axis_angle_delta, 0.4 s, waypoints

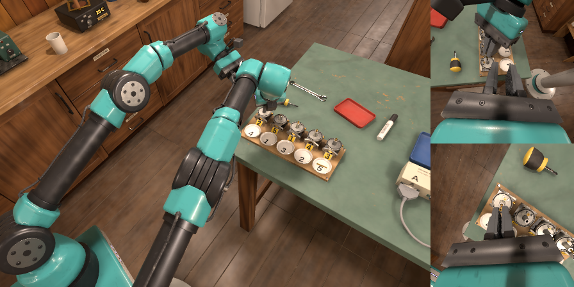R 844 126 960, 23 32 -92, 81 -58 0, 4. L 812 218 1026, 0 -87 -49, -100 0 0, 18. Camera 293 -331 1692, 33 50 -80, 75 -65 -9

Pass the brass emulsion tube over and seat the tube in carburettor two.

right position: 0.0 0.0 -0.9; gripper: 0.0
left position: 0.0 0.0 0.0
